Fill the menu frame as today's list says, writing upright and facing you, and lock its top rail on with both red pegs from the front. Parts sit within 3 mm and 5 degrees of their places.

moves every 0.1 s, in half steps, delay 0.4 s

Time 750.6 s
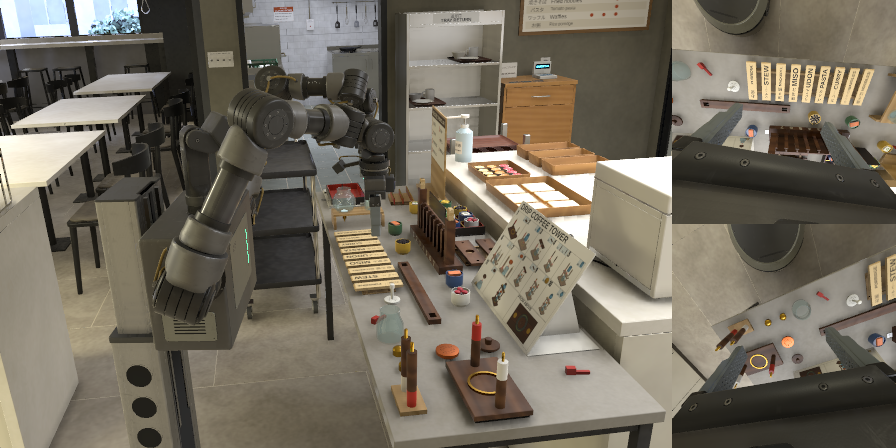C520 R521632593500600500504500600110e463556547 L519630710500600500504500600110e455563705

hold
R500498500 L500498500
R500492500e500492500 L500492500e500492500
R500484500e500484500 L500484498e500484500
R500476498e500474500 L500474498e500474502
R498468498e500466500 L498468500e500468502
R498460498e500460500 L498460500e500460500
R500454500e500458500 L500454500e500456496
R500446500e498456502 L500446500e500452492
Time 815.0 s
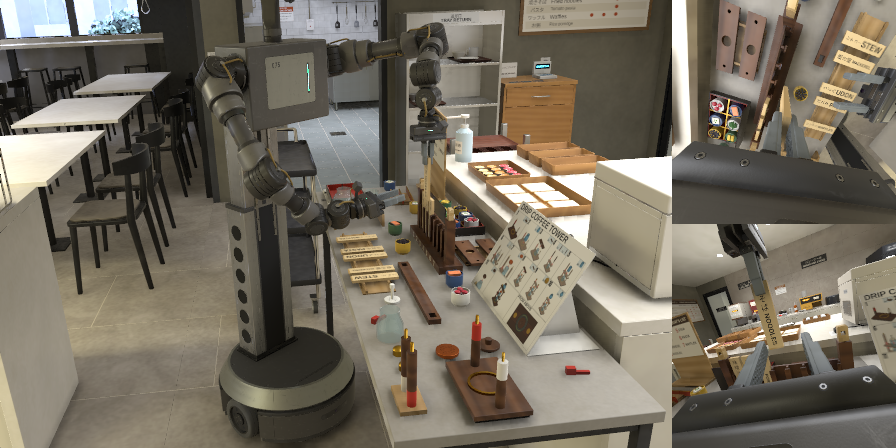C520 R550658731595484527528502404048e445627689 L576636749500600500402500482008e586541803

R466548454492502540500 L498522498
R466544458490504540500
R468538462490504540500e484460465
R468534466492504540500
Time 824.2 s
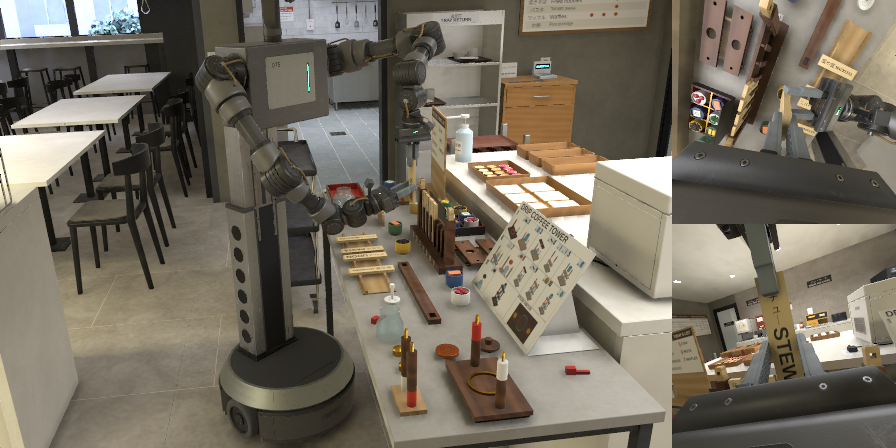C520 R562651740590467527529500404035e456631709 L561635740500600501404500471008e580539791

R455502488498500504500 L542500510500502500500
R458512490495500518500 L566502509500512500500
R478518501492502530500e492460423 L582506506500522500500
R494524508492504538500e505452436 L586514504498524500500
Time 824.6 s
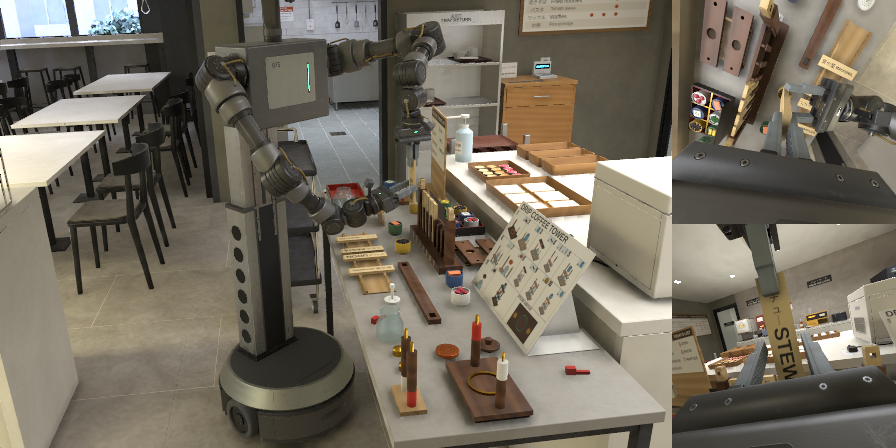C520 R560651740590467527529500404048e455631707 L562635741500600501404501471008e580539792

R501528510492504540500 L580524502498522500500
R501528510490502540500 L550544503498514500500
R498530506490502540500 L518562501
R492534498492502542500 L500562500
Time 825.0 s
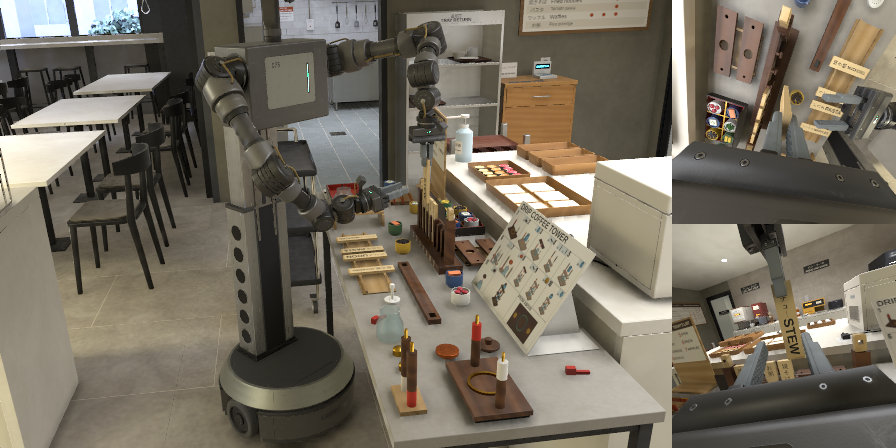C520 R554653739594481527528501404048e451627696 L575636742500600501402500480008e582540796

R488538491492504542500 L496546498
R483542489492504540500 L498522500
R476544491492502540500
R466546494490502540500
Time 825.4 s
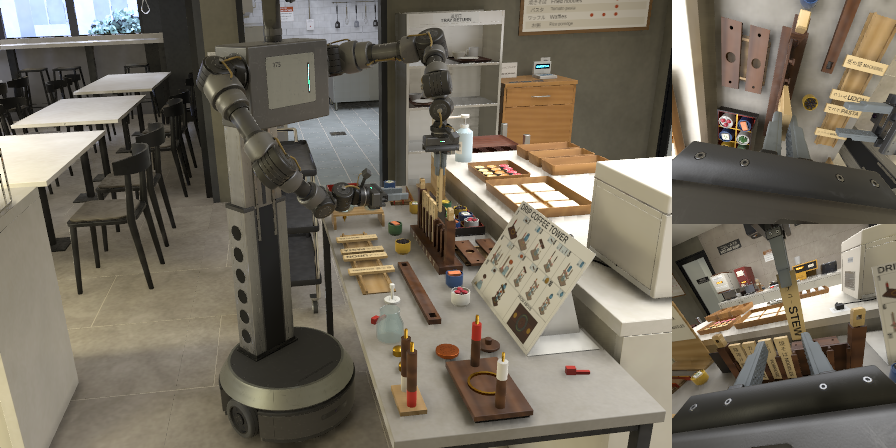C520 R555659741596510525525502403048e453618686 L584646742500600500401500488008e583545796

R456548502490502540500
R447550509492504540500
R443548511492504540500e518476495
R439546515492504540500
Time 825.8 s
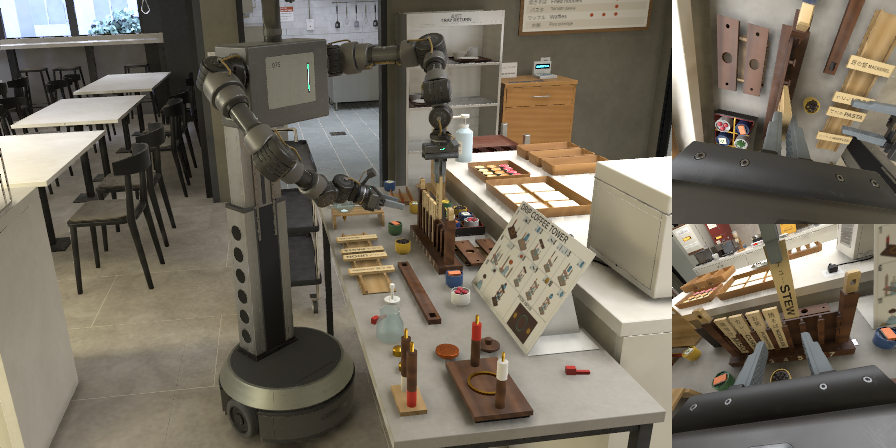C520 R550668739590538522522504402048e454611680 L584650742500600500401500488008e584550795

R437546519492502542500
R433546523492502542500
R431548523490504542500
R429548524492504542500
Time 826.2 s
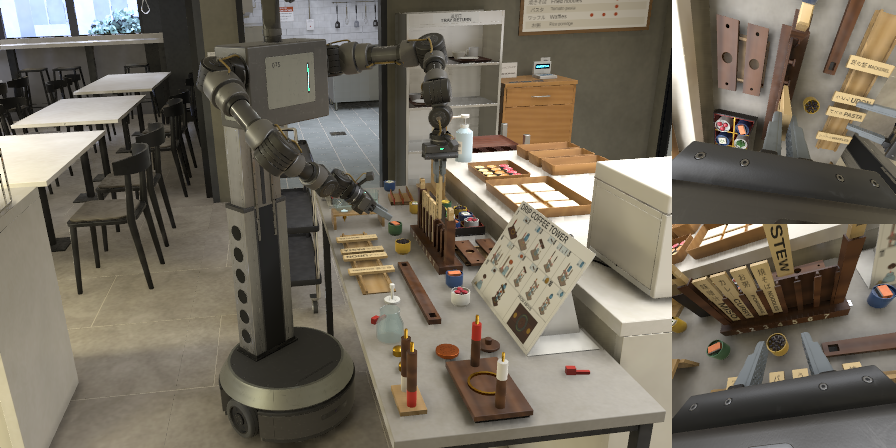C520 R540678740577562516518503402048e456606678 L584650742500600500401500488008e584550795

R429550522492504542500
R433552521492504538500
R437556519492502536500
R461554512495502524500
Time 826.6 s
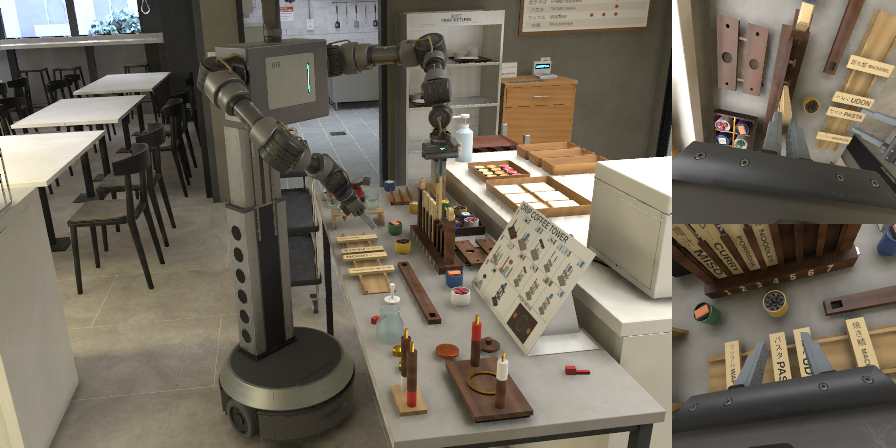C520 R526688745557582510515502401048e461605680 L584650742500600500401500488008e584550796

R484548505
R496530502
R498512500
hold
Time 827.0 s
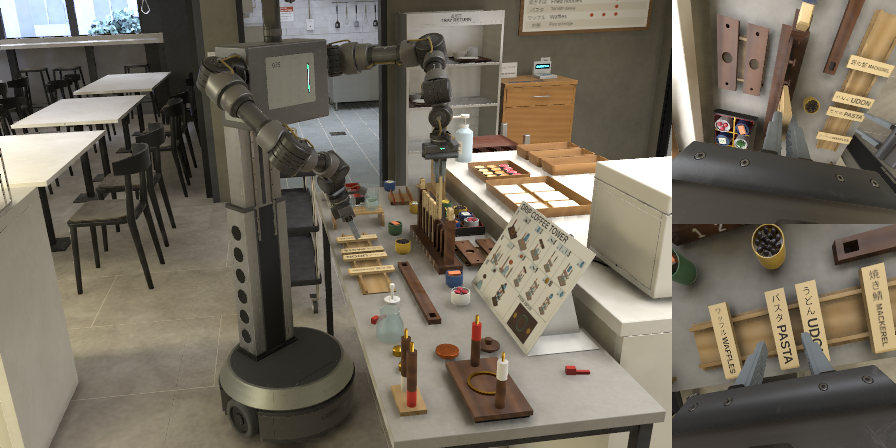C520 R513698748535594505513500401048e465609688 L584650742500600500401500488008e584550795

hold
hold
R504512502 L500516502
R508526502 L500534504e498516494
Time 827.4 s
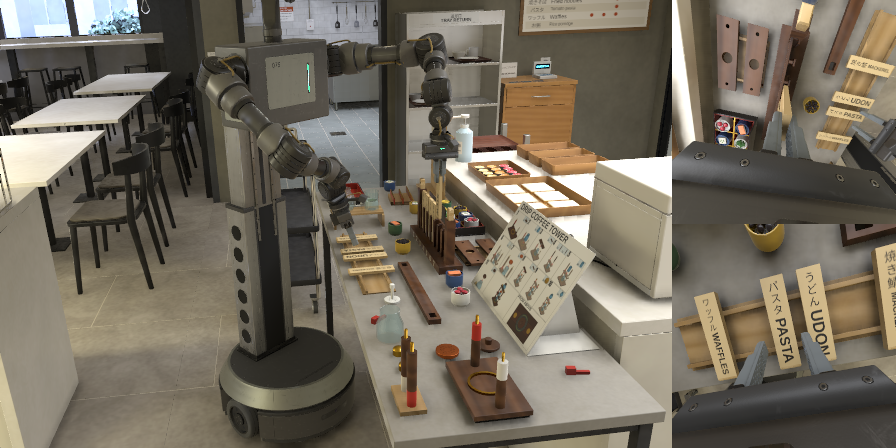C520 R512704748533594504513500401048e465612691 L584650742500600500401500488008e584550796

R512536503 L500546504
R514538501 L500552500
R512532503 L500570500
R508524502500500498460 L500588500
R504514500500500498460 L500586500
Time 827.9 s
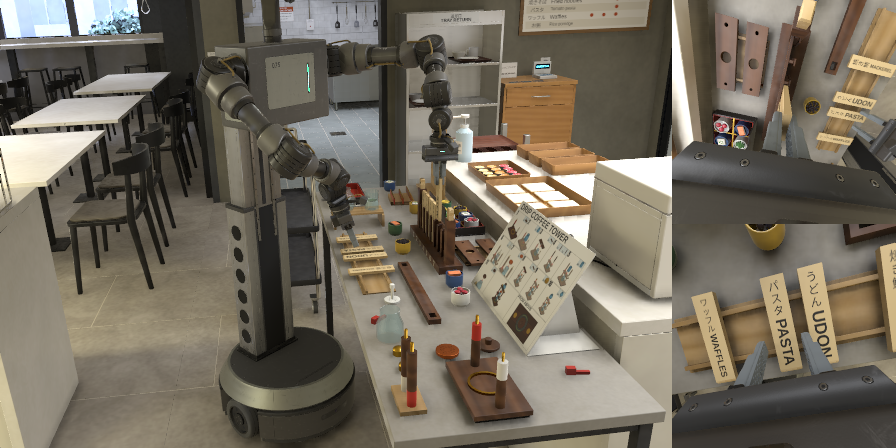C520 R513706749533594504513500401048e465613693 L584653743500600500401500488008e583551795

R500506500500500500460 L498572500
R500500500500500500464 L500546500
L500526502500500500518
hold
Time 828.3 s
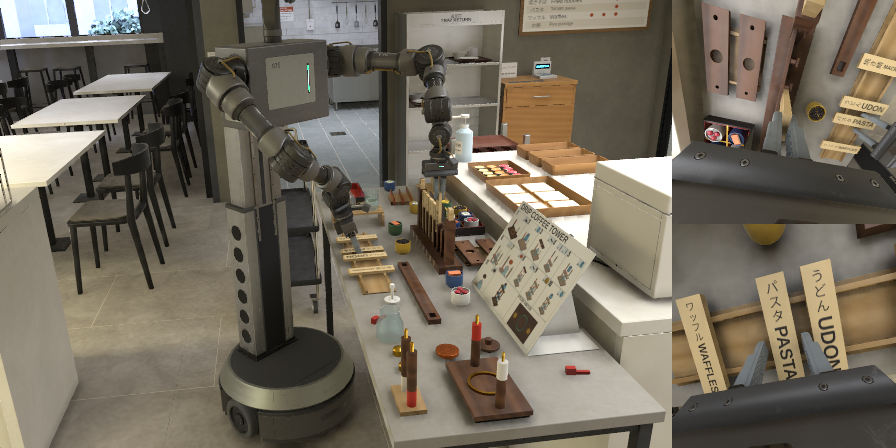C520 R515713749533594504513500401048e465616696 L584667743500600500401500488008e582561792

L498502500
hold
hold
hold
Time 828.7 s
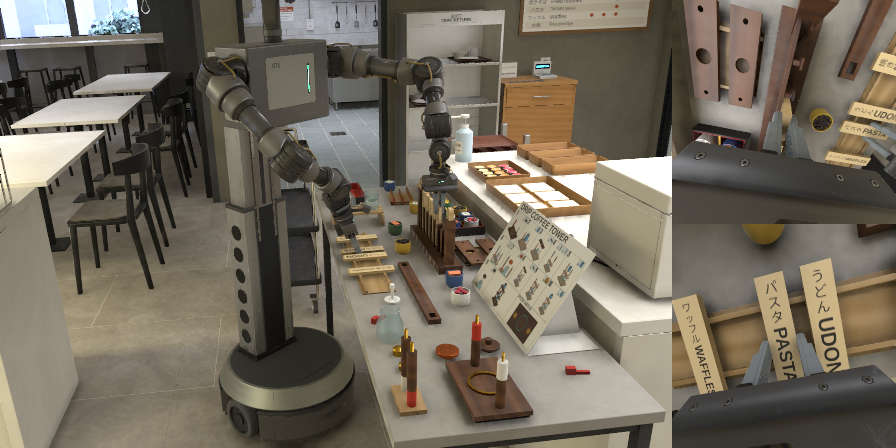C520 R515714749533594504513500401035e465617696 L584678743500600500401500488013e581569790

hold
R498472500 L500476500
R502446500500500498500 L500452500500500498508
R526440503503498486500 L496424500500498498500
R548452506507496472500 L486412501
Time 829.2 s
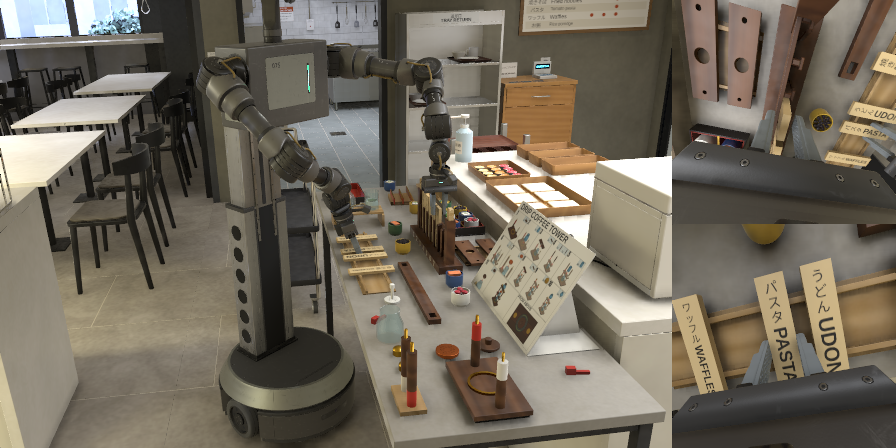C520 R515714749533594504513500401035e465617696 L584679743500600500401500488026e581569790

R560464509510496462500e491486478 L470408498500494502500
R564470507510496458500 L454410496500492502500
R564474507508496458500 L448412495502490500500e496436500
R564476507508496458500e482518499 L448410493502490500500e492434498
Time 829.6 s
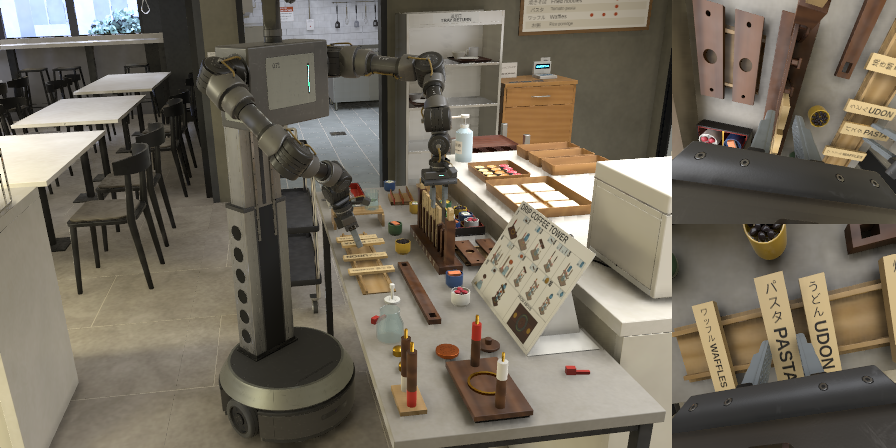C520 R517705749537593505513500401035e466613693 L583670743501600500401501488031e582563792

R562474507510496458500e474532507 L452408494500488500500
R556474505510498458500e467542512 L454410494500488500500
R554472501508498458500e467544516 L456414494502488500500
R550470501508498458500e467548522 L458424496502490502500
